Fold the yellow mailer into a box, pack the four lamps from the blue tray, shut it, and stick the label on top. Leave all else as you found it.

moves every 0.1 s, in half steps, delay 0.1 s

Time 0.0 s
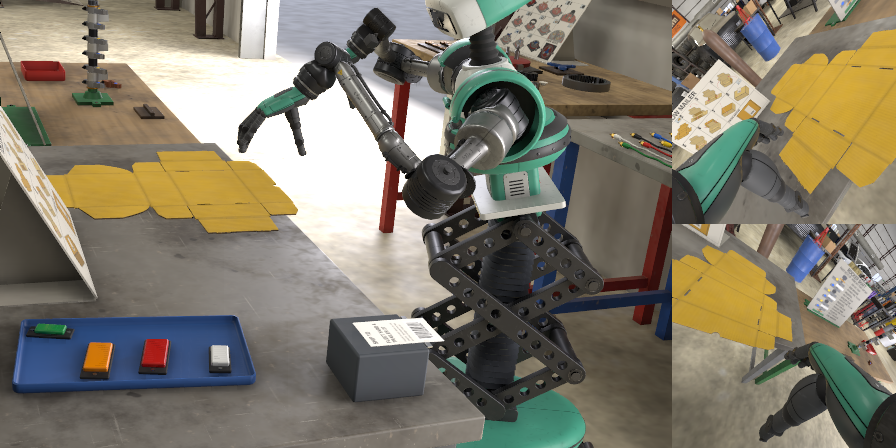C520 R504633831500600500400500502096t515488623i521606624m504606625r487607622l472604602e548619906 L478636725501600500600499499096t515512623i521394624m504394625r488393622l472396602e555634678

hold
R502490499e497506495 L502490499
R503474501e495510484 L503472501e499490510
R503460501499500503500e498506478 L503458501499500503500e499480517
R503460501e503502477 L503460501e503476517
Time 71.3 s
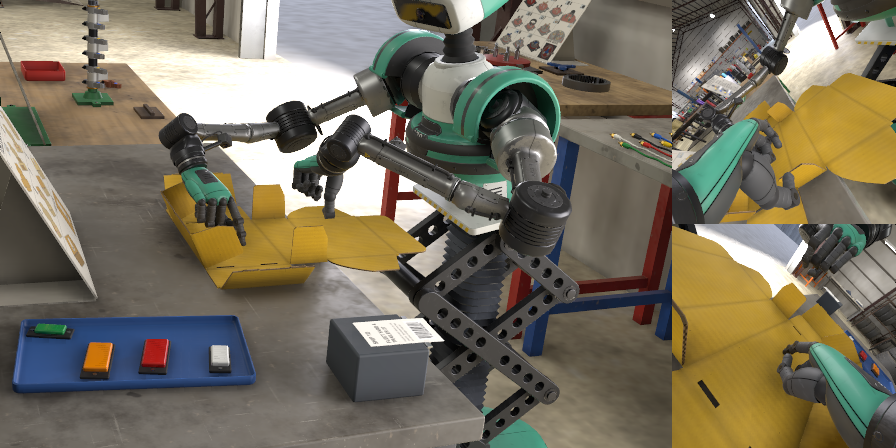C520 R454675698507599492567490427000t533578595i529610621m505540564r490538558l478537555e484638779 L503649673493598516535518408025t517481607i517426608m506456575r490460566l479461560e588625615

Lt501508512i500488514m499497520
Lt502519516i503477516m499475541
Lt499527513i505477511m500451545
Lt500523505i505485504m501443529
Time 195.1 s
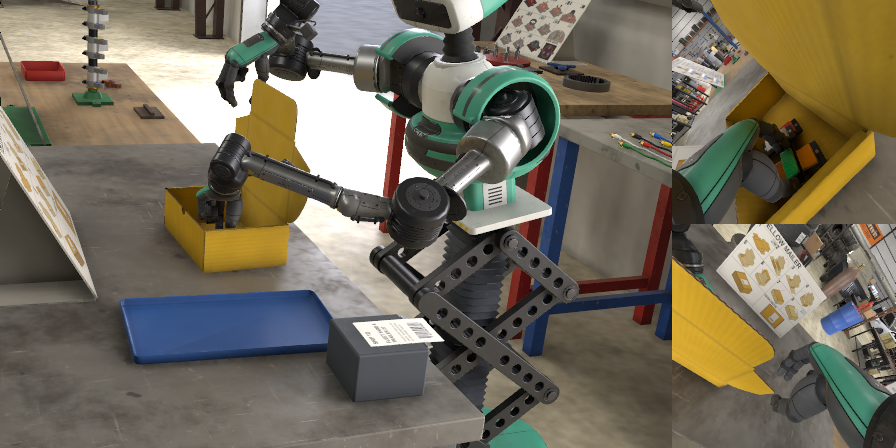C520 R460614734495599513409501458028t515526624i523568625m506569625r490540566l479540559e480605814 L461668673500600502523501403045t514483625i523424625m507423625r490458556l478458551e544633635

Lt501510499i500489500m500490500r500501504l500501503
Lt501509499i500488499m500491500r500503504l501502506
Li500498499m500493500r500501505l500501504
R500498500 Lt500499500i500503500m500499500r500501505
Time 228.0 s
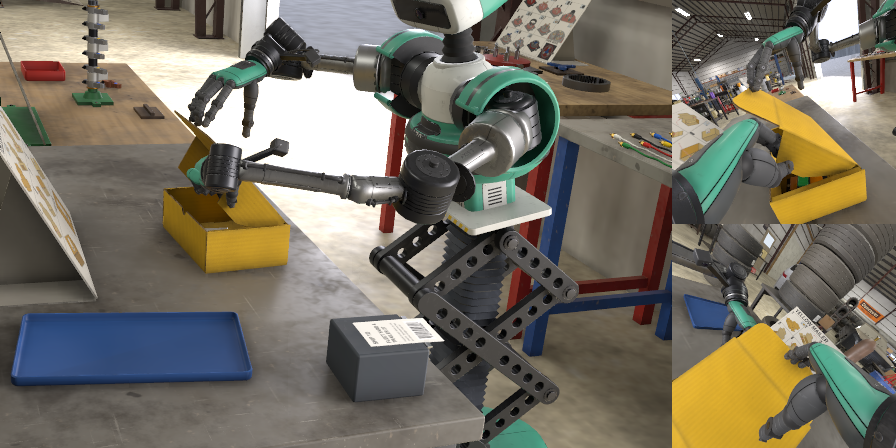C520 R456618693480595476438469428096t515488623i521606624m504607626r487607622l472603603e477604804 L463644660516583553548540422000t515459624i523447625m507447625r490457556l478458551e545619628

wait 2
Lt503471486i496519491m497523484
Lt501485494i498510496m498512492
Lt500501500i501500500m500500499
Li500499500m501499500
Lt501501500i500498500m503499500
Lt500501500i499498500m501498500
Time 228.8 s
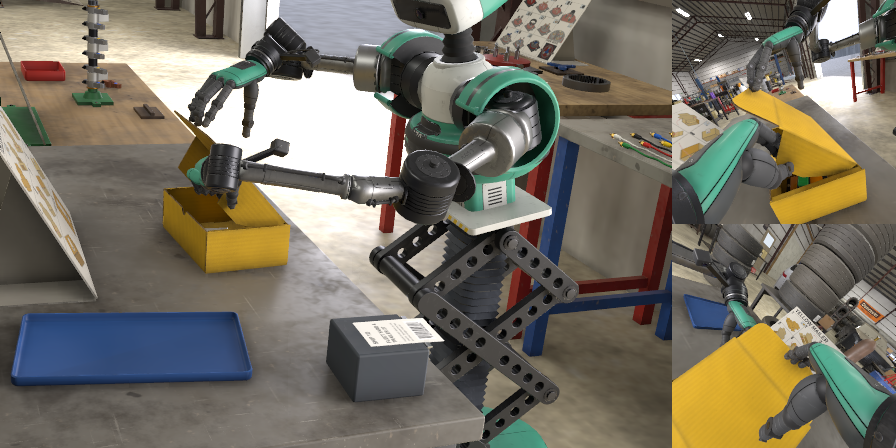C520 R455618693480595476438469428096t515488623i521606624m504607626r487607622l472603603e477604804 L463644660516584552548540422001t515461624i523445626m506445626r490457556l478458551e545619627

Lt500503500i500497500m500497500
Lt500510500i500491500m500491500r500502504l500501501
Lt500517500i500486500m500487500r500501504l501502505
Lt500523499i500483500m500483500r500503504l500502504
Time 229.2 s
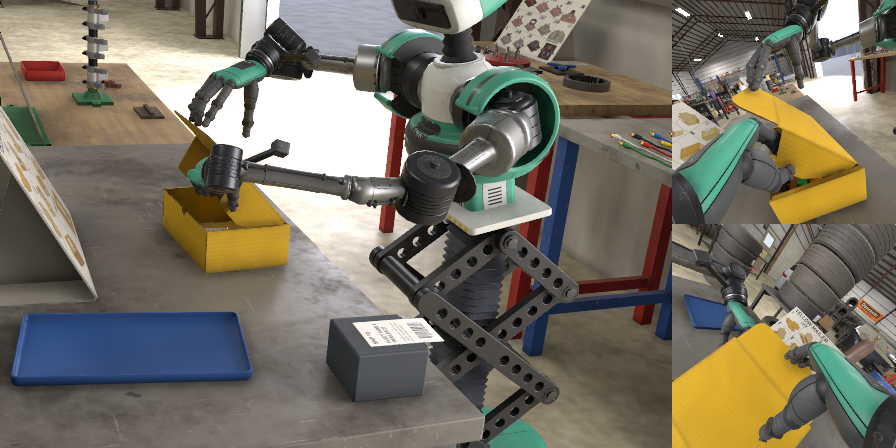C520 R456618693480595476438469428096t515488623i521606624m504607626r487607622l472603603e477604804 L463644660516584552548540422019t515471624i523437626m507436625r490459559l478459552e545620627

Lt500527498i500482500m500483500r500501505l501501506
Rr501500500 Lt500513500i501487500m500487500r500501505
Lt500503501l501500504
Lt500496501r500500502l500500502
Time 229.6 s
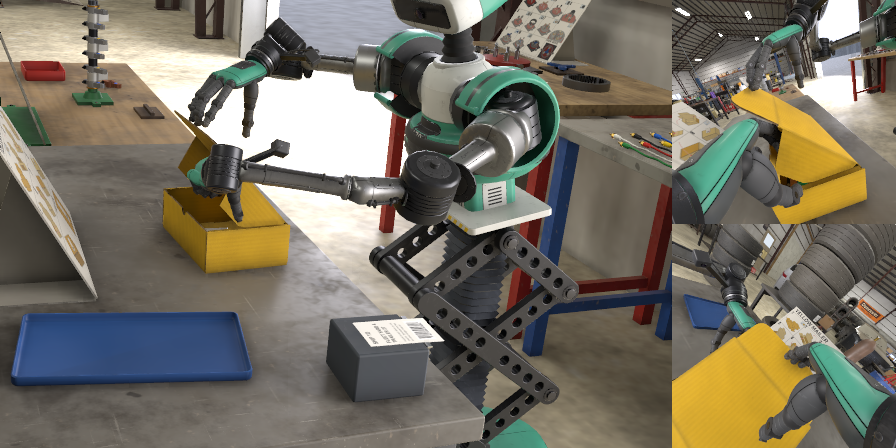C520 R455618693480595476438469428096t515488623i521606624m504607626r488607622l472603603e477604804 L463644660516584552548540422058t515492624i524419626m507419625r490460565l479461558e545620627

Lr500500501
R500500500r500501500 Lt500498500r500500501
hold
Rr499501500
hold
L501500497
L502500496
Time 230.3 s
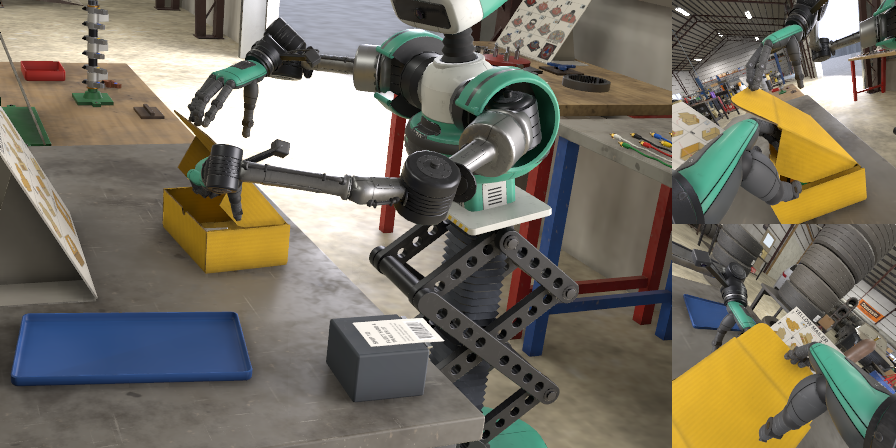C520 R455618693480595476438469428096t515488623i521606624m504607626r488607622l472603603e477604804 L463644660516584552548540422055t515489624i524418626m507418625r490460566l479461559e545620627

L496494493
L486484488
Rr500500499 L476476484499498503500
L473472481498494504500
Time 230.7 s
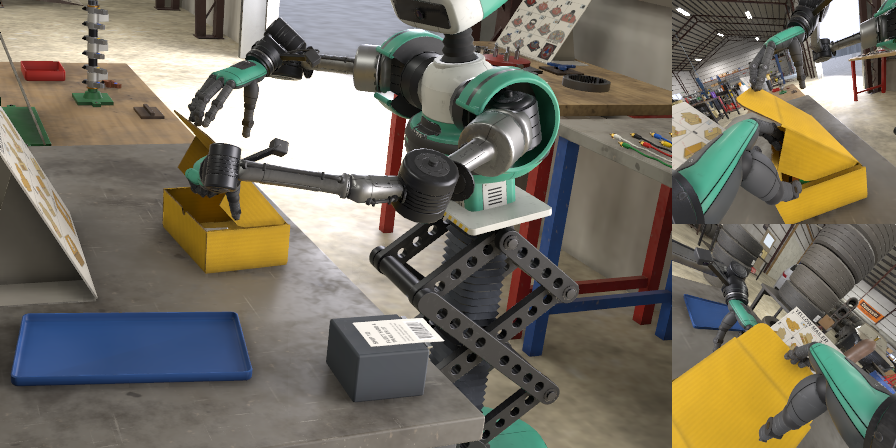C520 R456618693480595476438469428096t515488623i521606624m504607626r487607622l472603603e477604804 L461642658516584552548540422055t515488624i524418626m507418625r490460566l479461559e542617629

L473468479496492505500
L473466474495490508500
R489512493504500495500 L488474465493486509500
R469530484509500492500 L508482451492482510500e541490464
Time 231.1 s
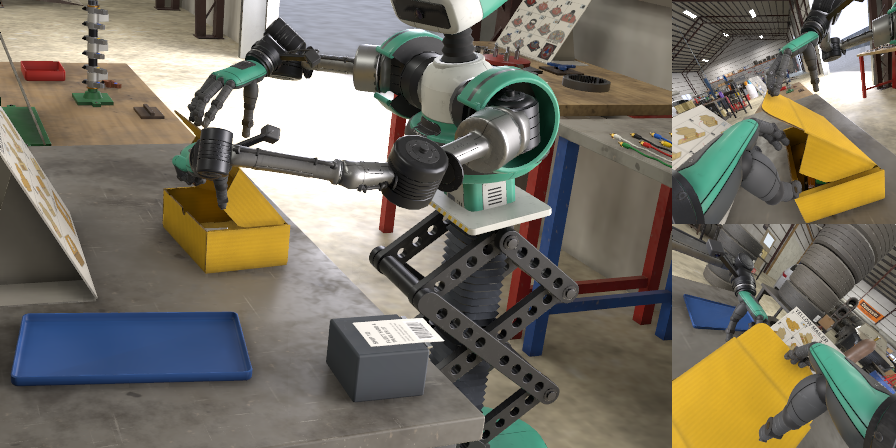C520 R455618693480595477438469428096t515488623i521606624m504607626r488607621l472603603e476604803 L455636652508586551552540424055t515488624i524418626m507418625r490460566l479461559e540613630

R458546476513500490500 L528490434492484510500
R460552475513500490500m500499500r500500501 L543494423492486510500
R464554479511500491500m500499500 L557494452488490507500
R469554484511500491500 L573488505483496503500
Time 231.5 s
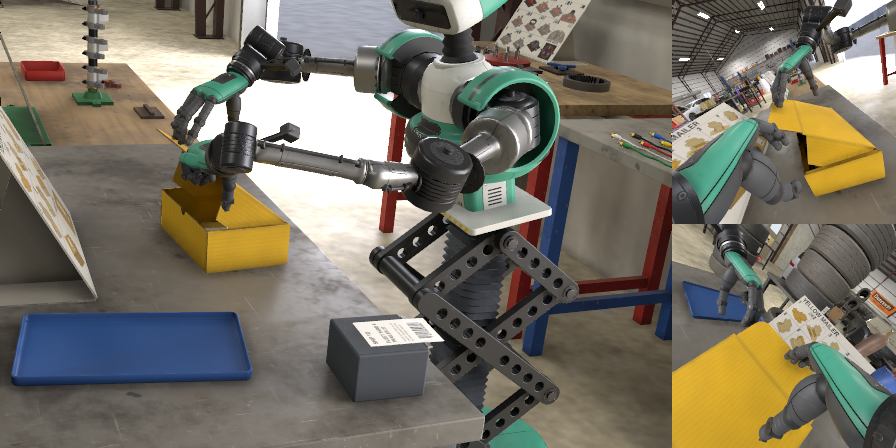C520 R447628688487598485437480425096t515488623i521606624m504607625r488607621l472603603e475607796 L461634638497589545558538428055t515488624i524418626m507418625r490460566l479461559e555613620

R473554486511500491500 L580488548479500501500e597492460
R476556487511500491500 L580500571478500499500e591486469
R477562488512500488500 L569516584480500498500e575490481
R480566491513500487500m499499500 L555528591483502499500e552494490
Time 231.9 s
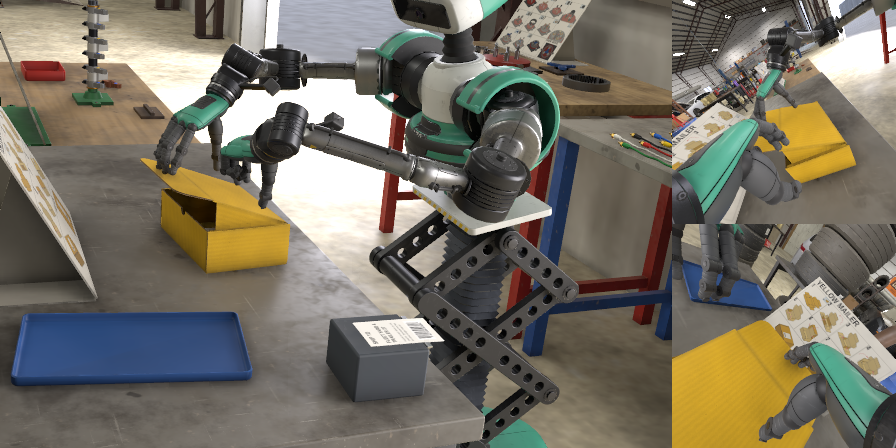C520 R442640685494600494436491424096t515488623i521606624m504607625r488607622l472603603e475610789 L478633648496595530558527423055t515488624i524418626m507418625r490460566l479461559e574611613

R486554492511500491500 L542534594484502500500
R493530497507502496500 L534542596486500499500
L528544597486500499500
L521548597488500500500
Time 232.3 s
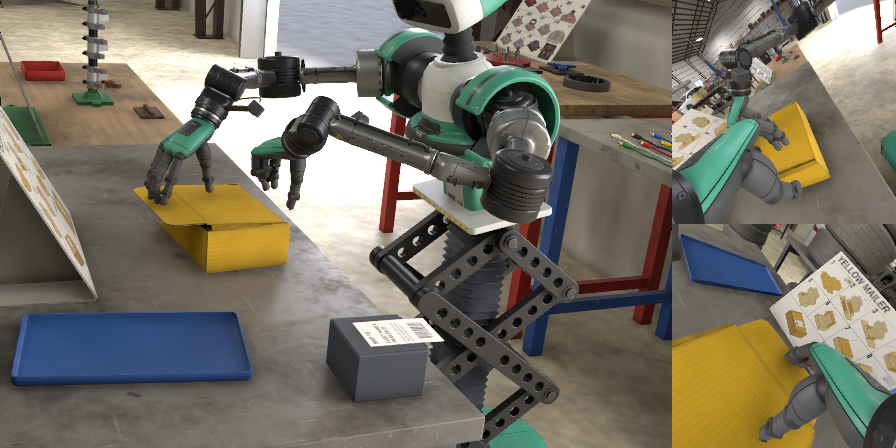C520 R439649684500600500435500424096t515488623i521606624m504606625r488607622l472603603e476611785 L487642668496598518558517420055t515488624i524418626m507418625r490460566l479461559e578612613

L514550597488500500500
L511552596488500500500
L503552582491500501500e455514511
Rm500501500 L487550559
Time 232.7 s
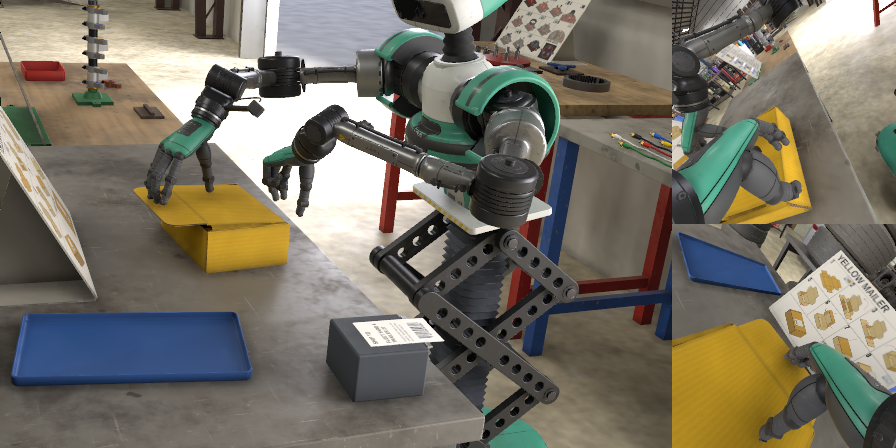C520 R439649684500600500435500424096t515488623i521606624m504606625r488607622l472603603e476611785 L490653688497600509558509419055t515488624i524418626m507418625r490460566l479461559e570615615

L478538534498500501500
L486520515
hold
hold
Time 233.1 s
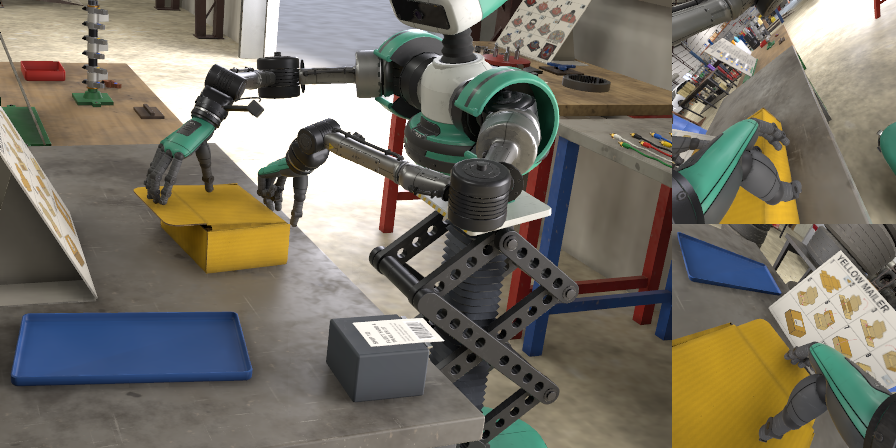C520 R439649684500600500435500424096t515488623i521606624m504606625r488607622l472603603e475611785 L487660695497600508558508419055t515488624i524418626m507418625r490460566l479461559e565617616

hold
hold
hold
hold
Rm501500500
hold
hold
hold
Rm500499500
hold
hold
hold
hold
Rm500499501
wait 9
Rm500500499
hold
hold
hold
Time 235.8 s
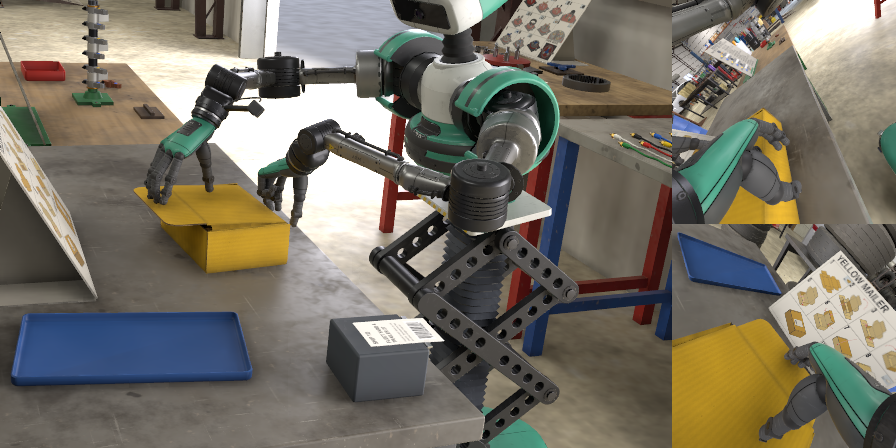C520 R439649684500600500435500424096t515488623i521606624m504606625r488607622l472603603e475612785 L487659694496600508558509419055t515488624i524418626m507418625r490460566l479461559e565617616

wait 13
Rm500500501
hold
hold
hold
hold
hold
hold
hold
hold
hold
hold
hold
Rm500501499
hold
hold
hold
hold
Rm500499501
hold
hold
hold
hold
R500498500 L500498500
Re496500500 Le499506498
